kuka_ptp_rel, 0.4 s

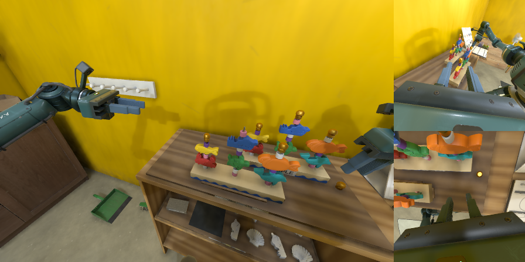R joints 142 97 -113 120 -83 104 33, 336 -426 152, 23 5 -97, -11 -99 -8, 31. L joints 78 56 -60 89 -27 66 -64, 488 147 272, -1 -99 -16, -100 1 -1, 34. Torso joints 279. Base. Camera 119 -5 410, 86 -4 -52, -5 -100 0

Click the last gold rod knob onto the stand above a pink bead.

R: PTP_REL {A1 -7.74, A2 -1.62, A3 -4.75, A4 -8.99, A5 -9.77, A6 -8.49, A7 2.44}
